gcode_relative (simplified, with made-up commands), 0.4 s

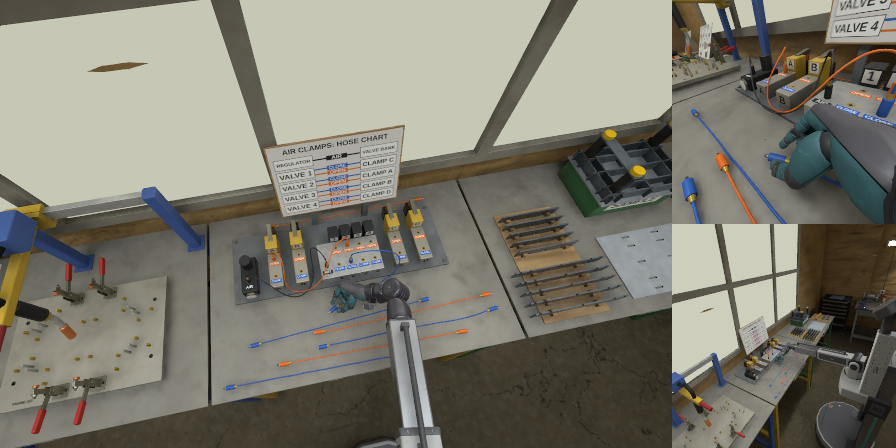R 780 70 31, -33 60 -73, 88 47 -1, 5, tips 15 30 122, 15 65 123, 7 36 87, -9 32 78, -18 32 70. Base. Camera 493 103 1165, 47 -7 -88, -19 -98 -2

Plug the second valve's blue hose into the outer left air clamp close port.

G91 G1 X-0.2 Y2.5 Z-18.1 A0.2 B0.0 C-0.8 S5.6
